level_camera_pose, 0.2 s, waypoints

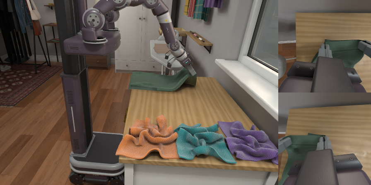R 344 393 1124, 64 76 9, 14 0 -99, 6. L 347 395 1264, 61 78 -17, -28 0 -96, 4. Base. Camera 680, 1 43 90, 100 -3 0
R586598531564576509514500401006 L587599566561578483472500404004 B500500500

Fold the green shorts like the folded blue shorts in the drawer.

R582594531568572510515500401005 L583594566565573481471500404002
